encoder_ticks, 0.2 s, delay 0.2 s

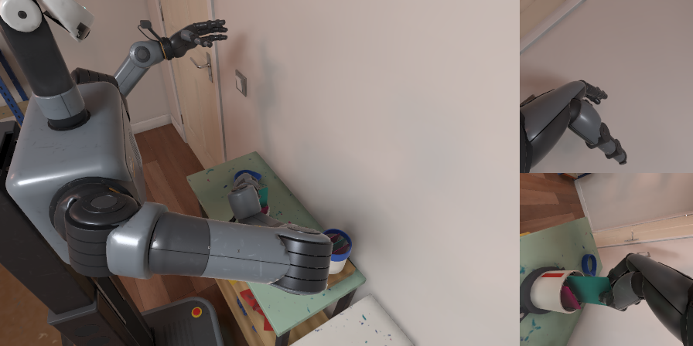R joints 76 40 -115 109 -29 -24 61, 429 107 168, 61 21 -77, -25 97 7, 0, tips 17 38 123, 24 53 125, 6 53 124, -13 42 57. L joints -31 24 54 137 -96 34 -116, 402 403 568, 83 -55 9, -55 -83 -6, 96, tips 17 13 122, 29 -106 124, 6 -107 125, -18 -107 121. Torso joints 816. Camera 209 -550 951, 24 67 -70, 95 -32 1
2917,2499,737,3292,1719,1775,2740,0,17,38,123,24,53,125,6,53,124,-13,42,57,1694,2318,2658,3611,958,2436,725,96,17,13,122,29,-106,124,6,-107,125,-18,-107,121,816

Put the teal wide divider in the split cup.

2890,2489,744,3268,1702,1781,2738,0,18,47,121,23,47,123,6,50,123,-13,41,58,1694,2318,2658,3611,957,2436,726,96,17,13,122,29,-106,124,6,-107,125,-18,-107,121,816
